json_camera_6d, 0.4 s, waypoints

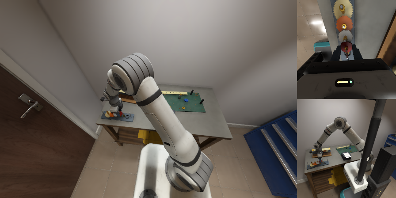R -231 106 780, 0 63 77, 12 -77 63, 36. Base. Head 8 51. Camera 746, 0 -63 -77
{"arm": {"position": [-0.231, 0.106, 0.780], "rotation": [-0.993, -0.092, 0.075, 0.119, -0.768, 0.630], "gripper": 0.036}, "base": [0.000, 0.000, 0.000], "head": [0.133, 0.885]}

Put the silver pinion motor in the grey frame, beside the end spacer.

{"arm": {"position": [-0.229, 0.078, 0.748], "rotation": [-0.993, -0.091, 0.076, 0.119, -0.767, 0.630], "gripper": 0.036}, "base": [0.000, 0.000, 0.000], "head": [0.131, 0.885]}
